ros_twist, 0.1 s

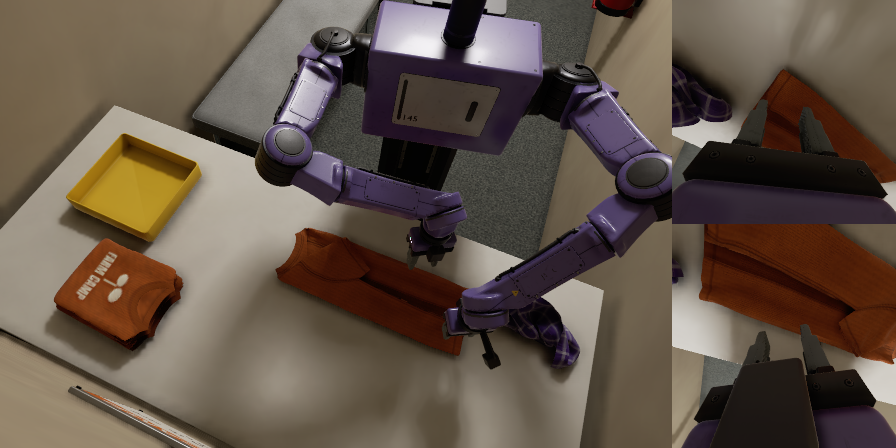R 360 31 106, 7 -1 -100, 35 -94 4, 45. L 506 132 85, -7 1 -100, 28 -96 -3, 45. Base. Camera 850 -105 1093, -48 -7 -87, -19 98 2

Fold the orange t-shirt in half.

right_twist: {linear: {x: 0.042, y: 0.166, z: -0.028}, angular: {x: 0.03, y: -0.05, z: -0.64}}
right_gripper: {position: 0.045}
left_twist: {linear: {x: -0.001, y: -0.001, z: -0.040}, angular: {x: -0.03, y: 0.02, z: -0.52}}
left_gripper: {position: 0.045}
cmd_vel: {linear: {x: 0.000, y: 0.000}, angular: {z: 0.00}}
